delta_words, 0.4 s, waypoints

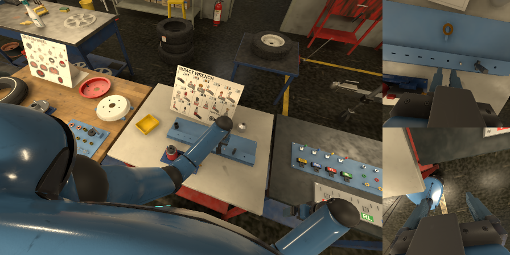R 445 748 53, 0 100 0, 94 0 -34, 94. L 151 785 410, 3 100 9, 92 0 -39, 20. Base. Camera 1724, 1 83 55, 100 -1 0

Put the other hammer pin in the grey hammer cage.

R right 0 tipaway 0 L right 49 down 22 away 6 cw 1 B500500500
